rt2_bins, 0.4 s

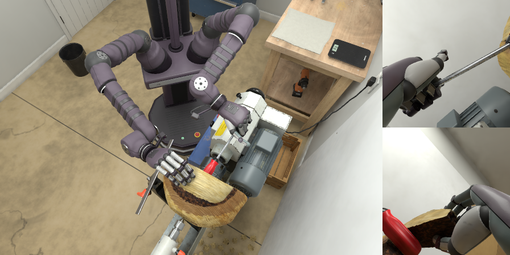R 864 -123 1293, 78 57 -25, 17 20 97, 26, tips 16 18 140, 21 62 141, 4 58 140, -13 55 136, -28 57 121. L 756 108 1230, 42 36 -83, -70 -46 -55, 0, tips 59 -114 86, 22 -40 58, 5 -38 54, -12 -35 47, -28 -39 51. Camera 1102 -148 2053, -47 9 -88, 24 97 -3

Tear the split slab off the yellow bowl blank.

0 128 128 127 128 128 128 229 127 128 127 128 128 128 128 128 128 128 128 128 128 128 128 128 128 129 129 129 128 255 128 128 128 128 128 128 128 128 128 128 128 128 127 128 128
